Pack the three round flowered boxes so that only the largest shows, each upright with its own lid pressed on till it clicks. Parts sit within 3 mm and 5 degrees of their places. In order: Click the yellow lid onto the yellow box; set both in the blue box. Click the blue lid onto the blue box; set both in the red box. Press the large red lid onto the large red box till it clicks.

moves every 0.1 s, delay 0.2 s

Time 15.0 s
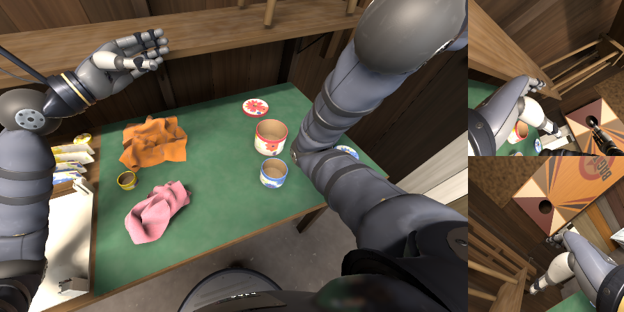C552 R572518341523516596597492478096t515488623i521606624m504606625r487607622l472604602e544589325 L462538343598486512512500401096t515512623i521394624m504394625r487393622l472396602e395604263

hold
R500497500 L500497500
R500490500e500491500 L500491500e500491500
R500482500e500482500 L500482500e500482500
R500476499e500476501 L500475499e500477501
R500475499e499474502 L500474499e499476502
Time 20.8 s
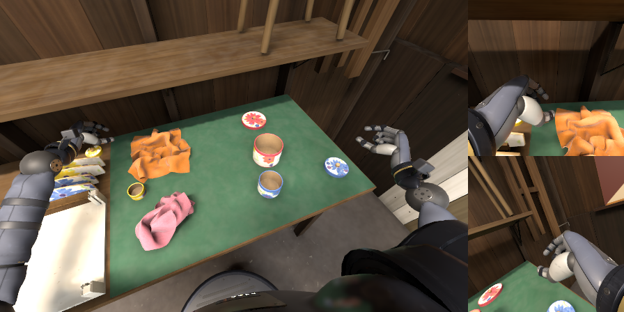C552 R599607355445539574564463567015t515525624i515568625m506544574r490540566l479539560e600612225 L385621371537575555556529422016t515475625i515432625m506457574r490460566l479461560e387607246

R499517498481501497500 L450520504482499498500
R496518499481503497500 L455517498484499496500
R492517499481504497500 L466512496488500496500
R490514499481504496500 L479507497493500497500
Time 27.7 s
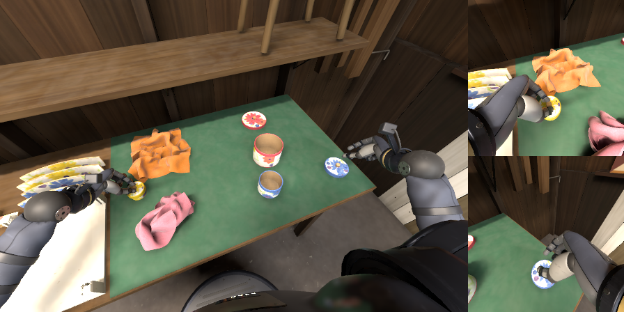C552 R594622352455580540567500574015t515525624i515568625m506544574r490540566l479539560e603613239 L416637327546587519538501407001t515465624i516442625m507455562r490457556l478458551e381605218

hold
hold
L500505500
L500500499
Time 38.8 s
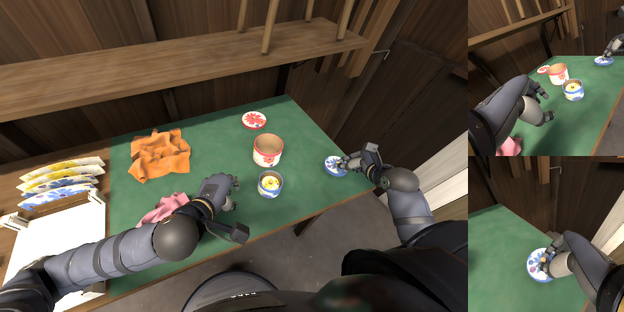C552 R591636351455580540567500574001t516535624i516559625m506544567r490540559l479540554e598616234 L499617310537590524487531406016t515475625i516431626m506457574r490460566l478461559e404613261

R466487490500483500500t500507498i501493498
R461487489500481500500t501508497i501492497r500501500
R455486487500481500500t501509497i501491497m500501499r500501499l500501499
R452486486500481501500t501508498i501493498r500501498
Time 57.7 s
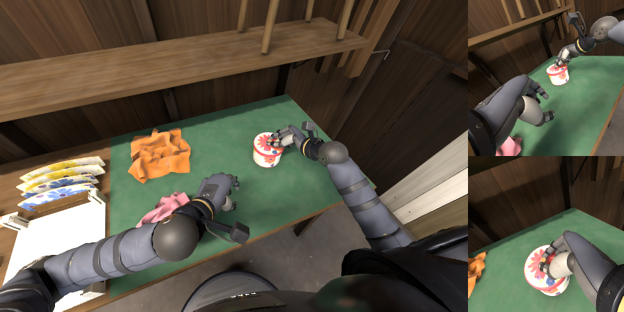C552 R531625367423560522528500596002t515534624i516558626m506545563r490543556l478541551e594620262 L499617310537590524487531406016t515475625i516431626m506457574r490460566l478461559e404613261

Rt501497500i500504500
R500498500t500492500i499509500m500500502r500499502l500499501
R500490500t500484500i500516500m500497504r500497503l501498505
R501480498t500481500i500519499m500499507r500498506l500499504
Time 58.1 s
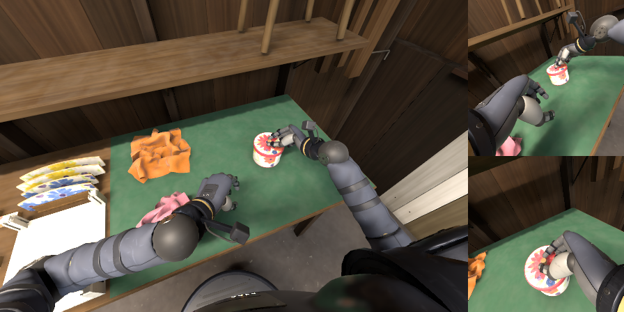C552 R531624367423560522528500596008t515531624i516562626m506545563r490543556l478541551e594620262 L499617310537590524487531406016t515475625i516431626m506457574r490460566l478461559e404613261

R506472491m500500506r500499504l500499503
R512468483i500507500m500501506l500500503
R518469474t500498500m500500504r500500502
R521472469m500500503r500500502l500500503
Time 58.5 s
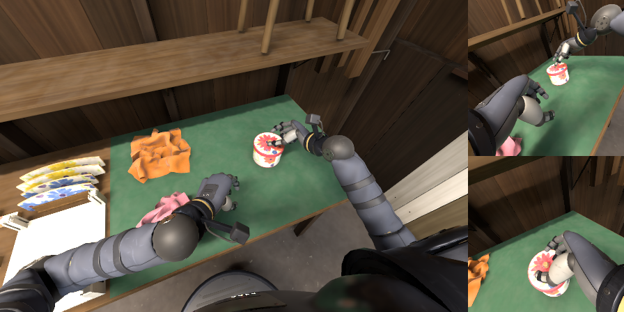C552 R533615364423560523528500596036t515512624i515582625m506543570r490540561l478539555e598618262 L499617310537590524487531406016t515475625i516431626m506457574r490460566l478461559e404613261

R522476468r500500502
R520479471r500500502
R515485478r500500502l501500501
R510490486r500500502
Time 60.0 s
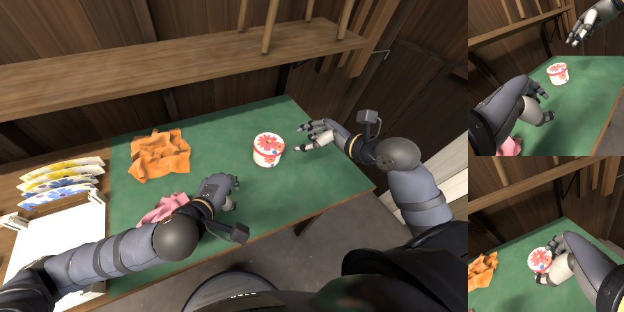C552 R545600346423560522528500596038t515511624i515583626m506543574r490540566l479539559e607611248 L499617310537590524487531406016t515475625i516431626m506457574r490460566l478461559e404613261

done
